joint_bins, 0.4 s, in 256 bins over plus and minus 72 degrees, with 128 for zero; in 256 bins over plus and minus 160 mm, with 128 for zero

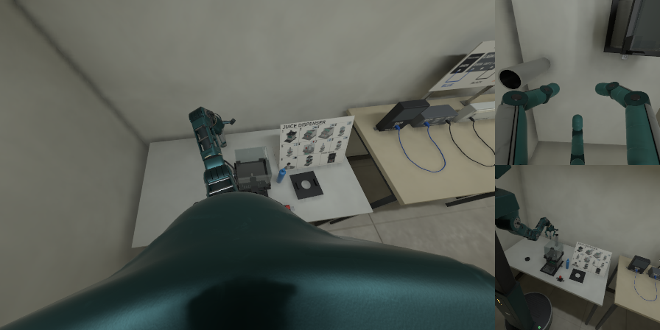R joints -12 38 65 -25 -71 -140, 628 69 236, 1 0 -100, -89 46 -1, 65, tips 0 -41 152, 35 20 152, -35 20 152. Torso joints 774. Base. Camera 85 -9 930, 47 -7 -88, -15 -99 0

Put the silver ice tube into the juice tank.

127 124 137 128 124 126 113 128 128 128 128 128 128 128 128 128 128 199 128 127
